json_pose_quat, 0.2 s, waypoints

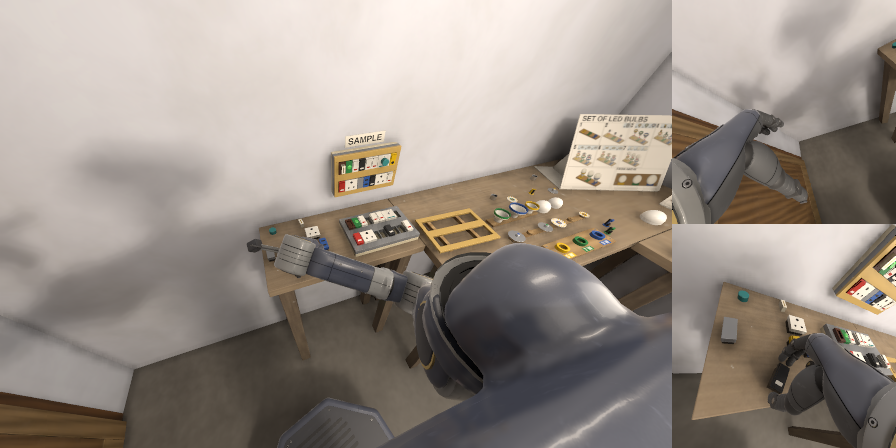R 479 -185 28, 8 8 -99, 72 -69 0, 51, tips 15 14 124, 24 80 125, 6 80 125, -10 40 66, -21 39 60. L 390 322 314, 0 0 -100, -100 0 0, 96, tips 15 12 123, 21 -106 124, 4 -106 125, -13 -107 122, -28 -104 102. Base. Head -35 45. Camera 100 -45 586, 59 -40 -70, -57 -82 0
{"right": {"position": [0.479, -0.185, 0.028], "rotation": [0.022, -0.919, -0.390, -0.055], "gripper": 0.051, "thumb": [0.015, 0.014, 0.124], "index": [0.024, 0.080, 0.125], "middle": [0.006, 0.080, 0.125], "ring": [-0.010, 0.040, 0.066], "little": [-0.021, 0.039, 0.060]}, "left": {"position": [0.390, 0.322, 0.314], "rotation": [0.002, 0.707, -0.707, 0.000], "gripper": 0.096, "thumb": [0.015, 0.012, 0.123], "index": [0.021, -0.106, 0.124], "middle": [0.004, -0.106, 0.125], "ring": [-0.013, -0.107, 0.122], "little": [-0.028, -0.104, 0.102]}, "base": [0.000, 0.000, 0.000], "head": [-0.604, 0.778]}

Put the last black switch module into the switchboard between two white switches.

{"right": {"position": [0.479, -0.185, 0.027], "thumb": [0.015, 0.013, 0.124], "little": [-0.021, 0.040, 0.058]}, "left": {"position": [0.389, 0.322, 0.314], "rotation": [0.001, 0.707, -0.707, 0.000]}}
